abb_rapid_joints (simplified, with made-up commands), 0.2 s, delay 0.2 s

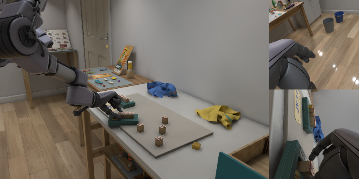R joints -55 15 116 93 26 -120, 179 -376 56, 38 -63 -68, 92 30 24, 22, tips 15 19 124, 22 68 126, 5 44 66, -12 42 58, -28 39 53. L joints -12 -10 115 -48 -99 111, 319 350 175, 29 9 -95, 44 -90 5, 96, tips 15 12 123, 26 -105 124, 5 -106 125, -16 -106 122, -40 -102 103. Torso joints 660. Base. Camera -553 -830 458, 84 44 -32, 46 -89 0
T_ROB_R: MoveAbsJ [-54.8,15.2,115.9,93.4,25.7,-119.9], v10, fine, tool0;
T_ROB_R: g_MoveTo 21.6;
T_ROB_R: Set_thumb [14.9,19.4,124.4];
T_ROB_R: Set_index [22.3,67.6,125.7];
T_ROB_R: Set_middle [5.0,44.2,66.0];
T_ROB_R: Set_ring [-11.6,41.8,58.2];
T_ROB_R: Set_little [-27.5,39.2,52.9];
T_ROB_L: MoveAbsJ [-11.9,-9.5,115.0,-48.1,-99.4,110.8], v10, fine, tool0;
T_ROB_L: g_MoveTo 96.0;
T_ROB_L: Set_thumb [15.0,12.0,123.1];
T_ROB_L: Set_index [25.9,-105.4,124.4];
T_ROB_L: Set_middle [5.0,-106.2,125.3];
T_ROB_L: Set_ring [-16.1,-106.4,121.7];
T_ROB_L: Set_little [-39.7,-102.0,103.2];
Set_torso [659.9];
Set_base [0.0,0.0,0.0];

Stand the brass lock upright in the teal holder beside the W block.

T_ROB_R: MoveAbsJ [-59.4,24.1,123.5,105.0,32.9,-124.6], v300, fine, tool0;
T_ROB_R: g_MoveTo 30.5;
T_ROB_R: Set_thumb [14.9,15.4,124.4];
T_ROB_R: Set_index [22.9,75.9,125.6];
T_ROB_R: Set_middle [5.0,43.2,73.0];
T_ROB_R: Set_ring [-11.6,40.6,64.8];
T_ROB_R: Set_little [-27.4,38.0,58.3];
Set_base [0.0,0.1,0.0];
